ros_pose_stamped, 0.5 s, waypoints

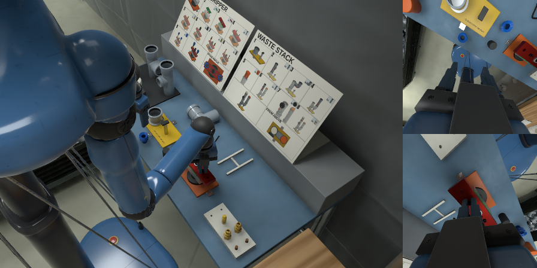R 402 -142 104, -1 0 -100, -83 56 1, 8. L 337 132 201, 0 0 -100, 18 -98 0, 57. Base. Camera -120 -689 1204, 44 47 -77, 72 -69 0
right_pose: {position: {x: 0.4024, y: -0.1416, z: 0.1038}, orientation: {x: 0.469, y: -0.883, z: -0.002, w: 0.003}}
right_gripper: {position: 0.0084}
left_pose: {position: {x: 0.3374, y: 0.1319, z: 0.2014}, orientation: {x: 0.996, y: 0.089, z: 0.000, w: 0.000}}
left_gripper: {position: 0.0566}
base: {forward: 0.0000, left: 0.0000, turn_left: 0.000}

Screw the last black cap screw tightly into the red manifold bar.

right_pose: {position: {x: 0.4030, y: -0.1433, z: 0.1035}, orientation: {x: 0.223, y: -0.975, z: -0.001, w: 0.001}}
right_gripper: {position: 0.0234}
left_pose: {position: {x: 0.3377, y: 0.1315, z: 0.2013}, orientation: {x: 0.996, y: 0.089, z: 0.000, w: 0.000}}
base: {forward: -0.0001, left: 0.0000, turn_left: 0.000}
